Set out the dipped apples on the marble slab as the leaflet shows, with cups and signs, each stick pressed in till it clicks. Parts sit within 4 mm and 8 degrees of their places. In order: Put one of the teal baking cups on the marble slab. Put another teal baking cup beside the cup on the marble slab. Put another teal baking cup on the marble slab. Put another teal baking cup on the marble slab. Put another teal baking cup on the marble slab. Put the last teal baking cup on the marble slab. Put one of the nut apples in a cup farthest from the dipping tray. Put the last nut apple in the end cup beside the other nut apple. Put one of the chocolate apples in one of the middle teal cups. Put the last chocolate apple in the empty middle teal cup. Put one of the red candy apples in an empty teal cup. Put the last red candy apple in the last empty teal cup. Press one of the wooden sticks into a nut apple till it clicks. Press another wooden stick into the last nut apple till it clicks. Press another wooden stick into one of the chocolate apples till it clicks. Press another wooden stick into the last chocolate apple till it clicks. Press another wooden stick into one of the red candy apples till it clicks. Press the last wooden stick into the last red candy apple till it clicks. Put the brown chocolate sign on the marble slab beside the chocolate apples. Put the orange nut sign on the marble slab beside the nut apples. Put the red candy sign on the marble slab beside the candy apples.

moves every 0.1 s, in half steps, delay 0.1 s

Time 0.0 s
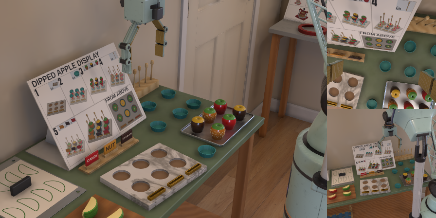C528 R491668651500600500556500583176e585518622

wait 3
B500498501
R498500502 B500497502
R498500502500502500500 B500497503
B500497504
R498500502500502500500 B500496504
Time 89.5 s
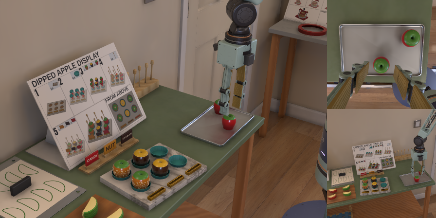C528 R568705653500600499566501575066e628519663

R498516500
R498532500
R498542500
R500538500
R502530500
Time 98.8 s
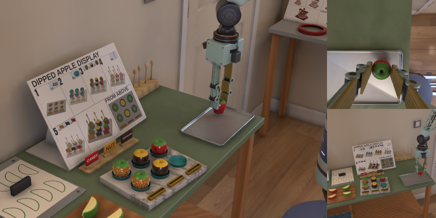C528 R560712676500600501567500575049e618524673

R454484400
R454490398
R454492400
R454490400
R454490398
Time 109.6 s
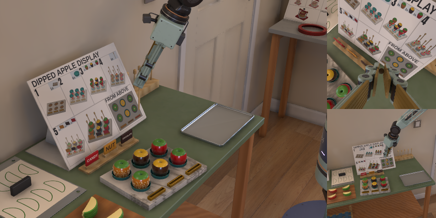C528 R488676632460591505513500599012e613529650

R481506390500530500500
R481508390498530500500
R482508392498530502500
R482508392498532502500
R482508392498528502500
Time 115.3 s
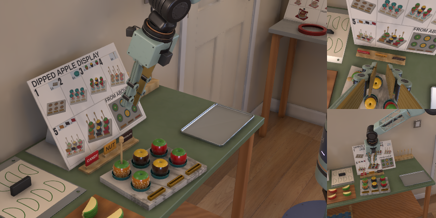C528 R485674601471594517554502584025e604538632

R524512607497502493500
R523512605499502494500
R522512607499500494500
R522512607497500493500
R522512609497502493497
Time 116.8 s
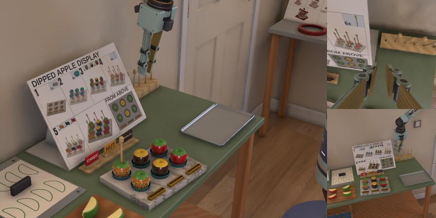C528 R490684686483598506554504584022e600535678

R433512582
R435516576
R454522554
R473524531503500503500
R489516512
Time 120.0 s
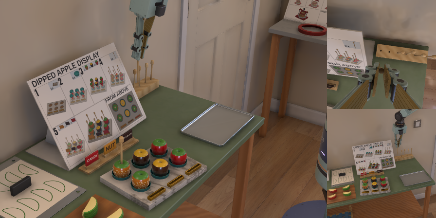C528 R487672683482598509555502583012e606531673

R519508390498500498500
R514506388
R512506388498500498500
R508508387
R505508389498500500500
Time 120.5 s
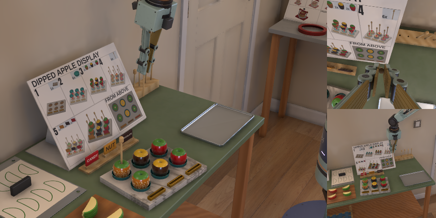C528 R492674654483598510556501583012e606531659

R503506388
R503506388
R501508388498498500500
R501508388500498500500
R499506389
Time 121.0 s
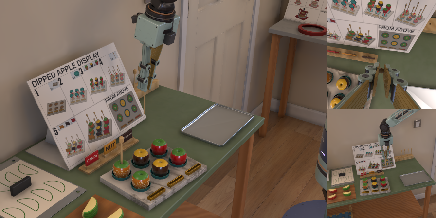C528 R493676624483598511555500583012e604535644

R501506390
R499508387
R499506387498500502500
R499508387
R501508390
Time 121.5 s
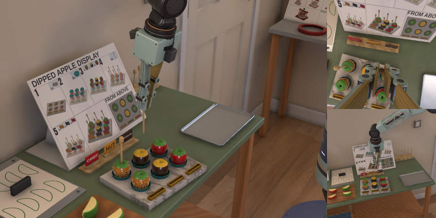C528 R493677594483598512556499583012e602542628

R501508390
R499508389500500500500
R499508391
R499512400
R501516427
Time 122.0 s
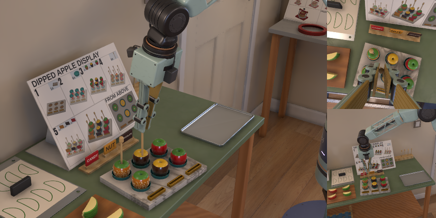C528 R493679565484598514556498583012e598552611

R501520457
R500514482
hold
R500500502
hold
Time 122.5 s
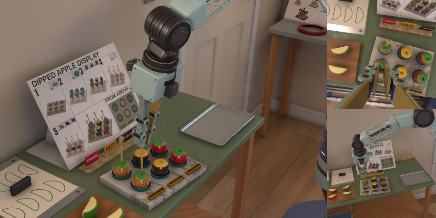C528 R493682557483598512556499583012e597554608

hold
R498502500500500502500
R498506500
R498510500
R500512500
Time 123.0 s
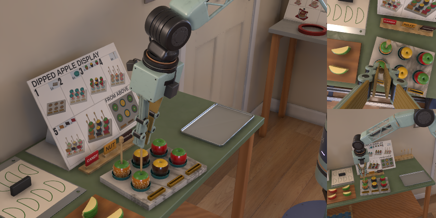C528 R493683557482598512556500583012e597554607

R500512500
R500512500
R500512500
R500512500
R500512500
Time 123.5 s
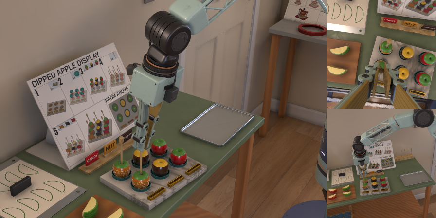C528 R492686557482598512556500583012e596555607

R500514500
R500516500
R500516500
R500514500
R500518500
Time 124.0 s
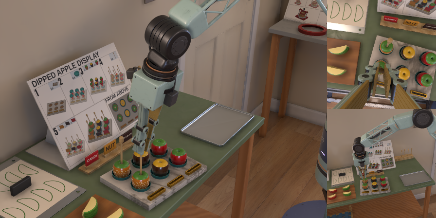C528 R492689557482598512556500583012e596556606

R500520500
R500524502
R500526502
R500520500
hold
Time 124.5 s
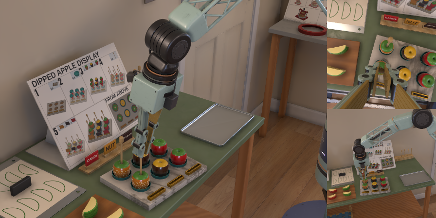C528 R492691557482598512556500583012e595557606

R500516500
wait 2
R500508500
R500502500500500498513
hold
R500502500500500500500
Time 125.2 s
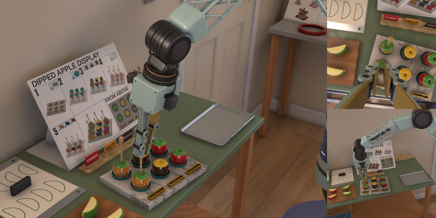C528 R492691556482598512556500583011e595557606

hold
hold
hold
hold
hold
R500470500
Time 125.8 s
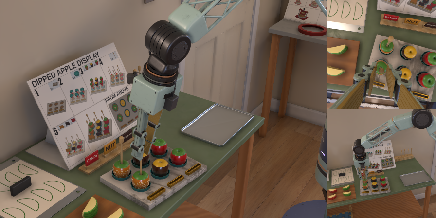C528 R492692557482598512556500583025e595557606

R499442504
R501420523
R501428545
R500454576
R500486596498500498500
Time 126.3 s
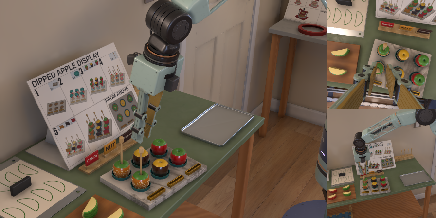C528 R493676563482598512556501583025e600548614

R497508608
R499508608
R502506607
R499508608500500498500
R499508608
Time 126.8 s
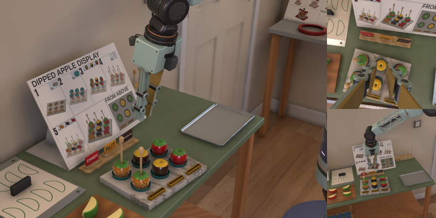C528 R492677591482598510555501583025e602540630

R499508608
R501506609
R499508608500500500500
R499510608
R501508609500500498497
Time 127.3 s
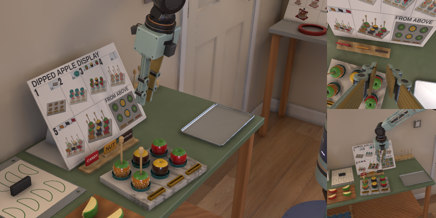C528 R492680620482598508555503583025e604535645

R500508606502502498497
R497508608502502498500
R497508608
R497508608502500500500
R496508607500500500500
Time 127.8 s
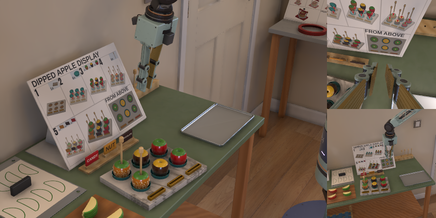C528 R492682649483598508555503583022e603533660

R496508607
R493510609
R492508607
R487508608
R483508607502500500500
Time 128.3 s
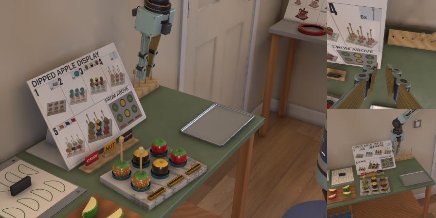C528 R490684677484598506555504583022e601534674

R479508606
R474510605502502500500
R469510600
R468512591
R478516567
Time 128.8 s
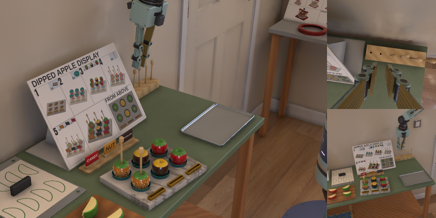C528 R484686705484599506556504583022e595540688

R486524538
R495516515
hold
R500500498
hold
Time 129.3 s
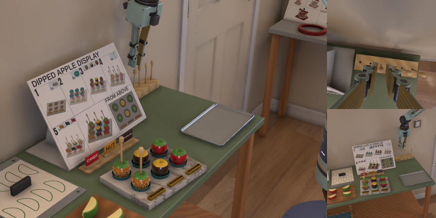C528 R481690713484598506556504583022e592542690

hold
hold
R500514500
R500528500
R500536500
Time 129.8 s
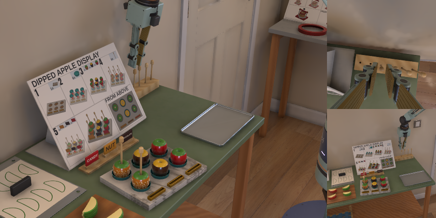C528 R481692712484598507556503583022e591543690

R500532500
R500524500
R500518500500500500478
R500510500
R500508500
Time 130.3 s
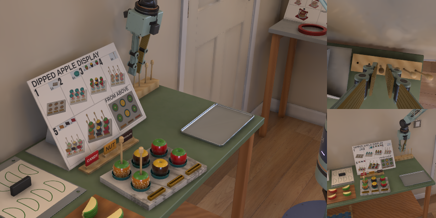C528 R481699712484598507556503583022e588545691

hold
hold
hold
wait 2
R500476500
R502448500
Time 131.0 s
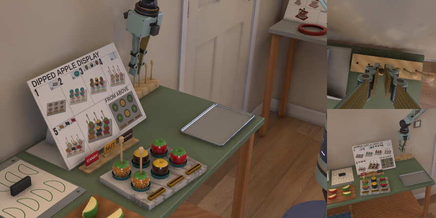C528 R481699712484598507556503583012e589545690

R507416497
R506404491
R513404468
R520420443
R526452418501500496500
